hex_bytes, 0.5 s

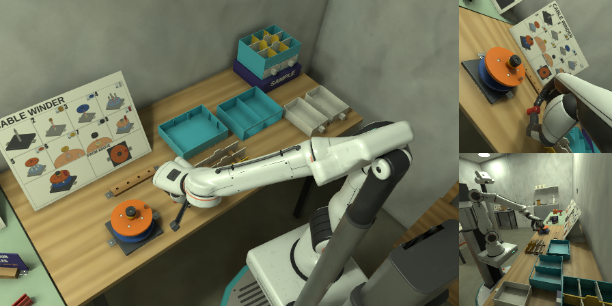R -84 1056 698, 14 95 27, -80 -5 60, 6, tips 25 46 154, 26 82 156, 9 64 89, -14 60 80, -31 60 72. Base. Camera 1913, 6 77 64, 100 -7 0

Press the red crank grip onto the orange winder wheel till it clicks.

ABFA1953E6DB81647AFFF800800800800800800800800800800800800800800800800800800
